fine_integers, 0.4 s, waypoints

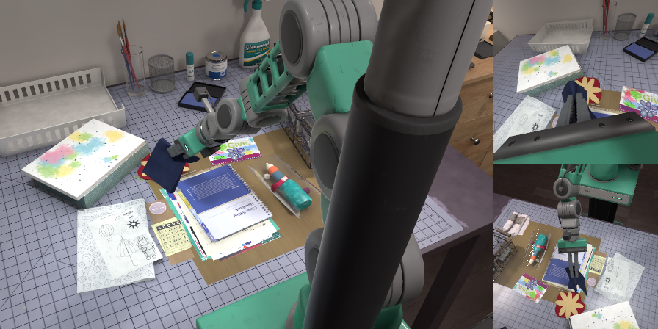R 648 37 888, 65 29 -70, 41 -91 0, 8. Camera -202 325 1624, 65 -37 -66, -46 -89 4
64825,3732,88818,-26966,-5724,-11283,768

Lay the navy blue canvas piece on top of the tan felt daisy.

70502,5816,86884,-25474,-8134,-11062,537
